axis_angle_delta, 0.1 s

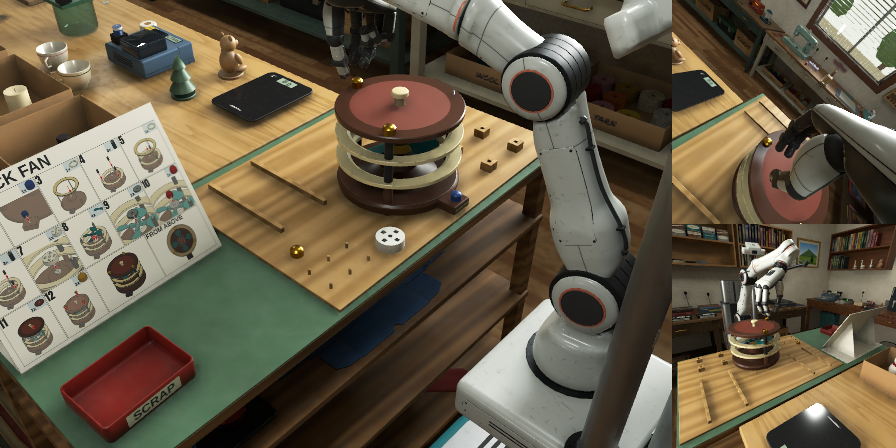R 638 -41 279, 0 1 -100, 23 -97 -1, 33, tips 21 39 176, 33 93 177, 9 93 178, -14 57 94, -30 56 85. Base. Camera -240 860 883, 56 -54 -62, -71 -70 -3

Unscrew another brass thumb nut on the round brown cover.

position: 1.7 -4.2 -0.2; rotation: -0.20 -0.03 -0.98 3.6; gripper: 3.3; thumb: 0.0 0.1 0.0; index: 0.0 0.0 0.0; middle: 0.0 0.0 0.0; ring: 0.0 0.0 0.0; little: 0.1 0.0 0.0
